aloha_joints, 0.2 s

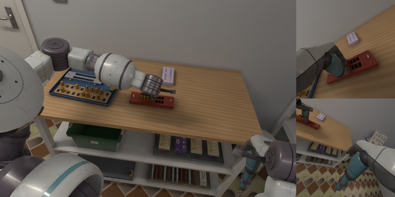R joints 15 65 64 123 81 -100 10, 469 -596 237, 0 0 -100, 100 0 0, 119, tips 21 -13 152, 30 130 154, 6 130 155. L joints 127 10 -98 95 49 -97 109, 793 -131 58, 13 5 -99, -90 -42 -14, 1, tips 22 -44 153, 24 -74 154, 9 -56 79. Torso joints 303. Base. Camera 20 -418 831, 67 27 -69, 43 -90 6
[2.213, 0.180, -1.704, 1.652, 0.850, -1.699, 1.910, 0.01, 0.022, -0.044, 0.153, 0.024, -0.074, 0.154, 0.009, -0.056, 0.079, 0.256, 1.132, 1.109, 2.145, 1.409, -1.747, 0.176, 1.00, 0.021, -0.013, 0.152, 0.030, 0.130, 0.154, 0.006, 0.130, 0.155, 0.303, 0.000, 0.000, 0.000]

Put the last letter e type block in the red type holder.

[2.205, 0.179, -1.707, 1.651, 0.842, -1.696, 1.914, 0.00, 0.023, -0.060, 0.147, 0.027, -0.058, 0.149, 0.009, -0.056, 0.079, 0.256, 1.132, 1.109, 2.145, 1.409, -1.748, 0.176, 1.00, 0.021, -0.013, 0.152, 0.030, 0.130, 0.154, 0.006, 0.130, 0.155, 0.303, 0.000, 0.000, 0.000]
